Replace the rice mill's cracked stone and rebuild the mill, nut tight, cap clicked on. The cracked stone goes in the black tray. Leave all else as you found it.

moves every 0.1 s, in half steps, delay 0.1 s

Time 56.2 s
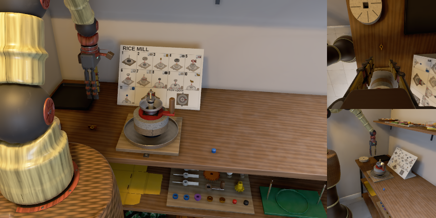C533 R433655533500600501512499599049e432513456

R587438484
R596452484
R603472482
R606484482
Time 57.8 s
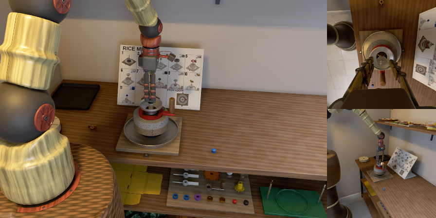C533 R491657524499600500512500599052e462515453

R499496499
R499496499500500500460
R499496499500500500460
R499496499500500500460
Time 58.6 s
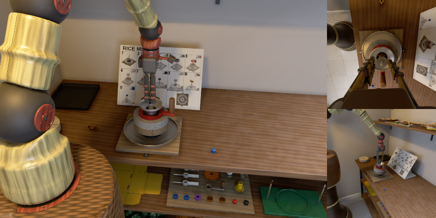C533 R491657524499600500512500599036e462515453

R498498496500500500463
hold
hold
hold
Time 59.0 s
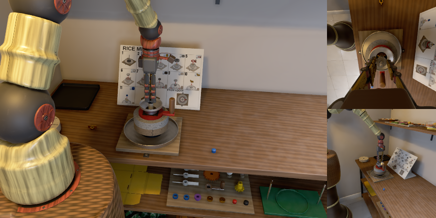C533 R491657524499600500512500599034e462515453

hold
R497474494
R498450493
R503428491
R511424486
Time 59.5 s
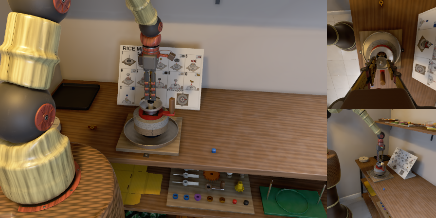C533 R491651524500600501512499599034e461510449

R539442465
R568464452
R582488440
R586496442
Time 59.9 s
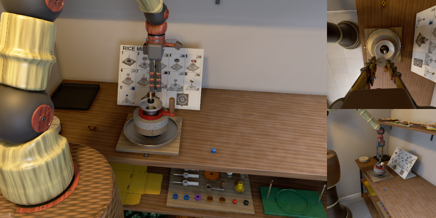C533 R501641516499600501512500599034e466506442

R582510440
R578522442
R568544446
R558564454
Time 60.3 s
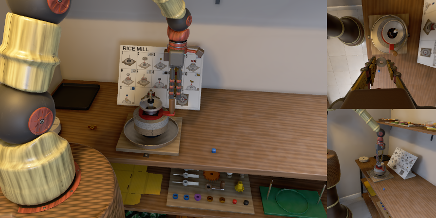C533 R518645504499600500512500599034e475508438

R546582464
R536592471
R524598478
R517600483
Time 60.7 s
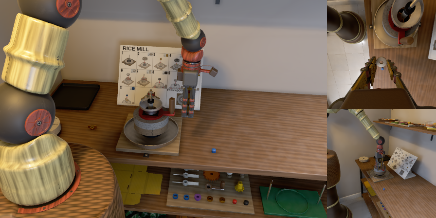C533 R528663497499600500512501599034e484519442

R510602487
R507602490
R504598493
R501590496
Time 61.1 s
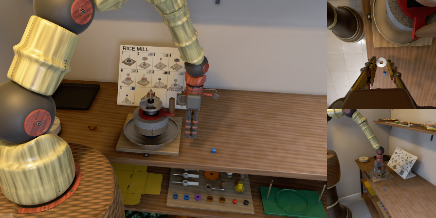C533 R531685495499600499512501599034e491534447

R499570499
R496550499
R497532500
R497522497501500499518
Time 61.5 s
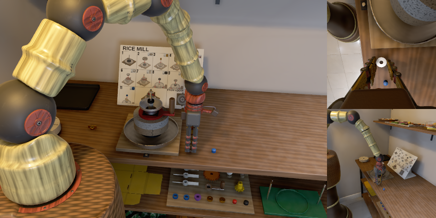C533 R531699495499600500512500599034e494544450

R499510499
R497502497500500500500
hold
hold
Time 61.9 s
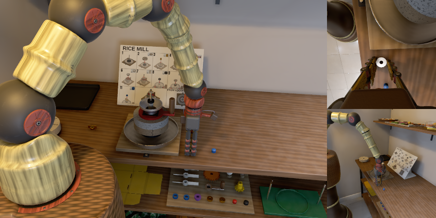C533 R531702495500600500512500599035e494545451

hold
hold
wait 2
R499496499
hold
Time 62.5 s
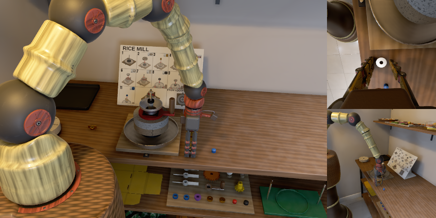C533 R531702495500600500512500599052e494545451

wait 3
R496496499
hold
Re504500507
hold
hold
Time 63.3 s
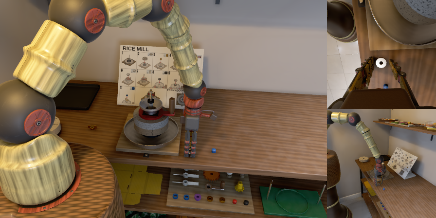C533 R531702495500600500512500599052e494545451

R500472497
R499446499
R497416500
R494402497
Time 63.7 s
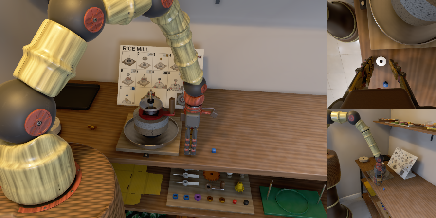C533 R531695495500600500512500599052e492537449

R494390503
R490390504
R487390507
R482392510499500501492
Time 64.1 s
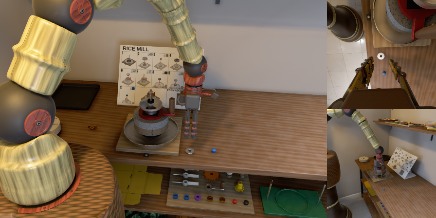C533 R529673496500600500512500599052e486522443

R476392516
R466396520
R455404529
R444414538
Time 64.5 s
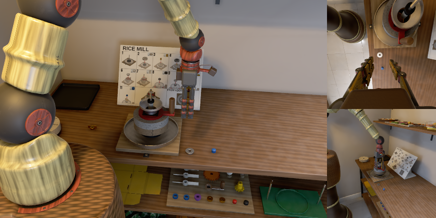C533 R525654499500600500512500599052e479512439

R432434545
R420454554
R414476558
R411492558
